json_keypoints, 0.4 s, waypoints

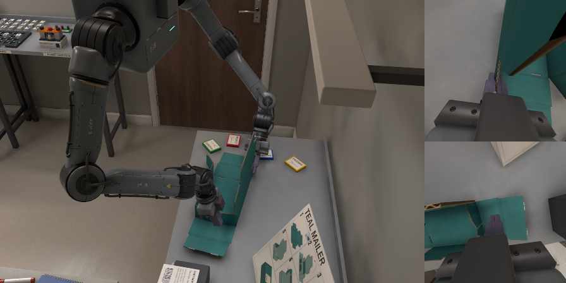R 327 -182 96, 27 8 -96, 4 -100 -7, 0. L 361 161 35, 4 -71 -71, -100 -5 0, 6. Base. Camera 590 -1003 1169, -25 72 -64, 94 33 0
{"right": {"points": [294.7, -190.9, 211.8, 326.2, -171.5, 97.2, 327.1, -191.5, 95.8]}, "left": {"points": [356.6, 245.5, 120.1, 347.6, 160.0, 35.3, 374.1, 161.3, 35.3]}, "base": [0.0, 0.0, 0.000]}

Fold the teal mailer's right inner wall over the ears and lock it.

{"right": {"points": [322.5, -294.6, 190.7, 325.2, -266.4, 73.6, 326.0, -286.1, 70.6]}, "left": {"points": [356.2, 245.4, 119.7, 350.8, 160.1, 34.9, 371.2, 161.1, 35.0]}, "base": [0.1, 0.0, 0.000]}
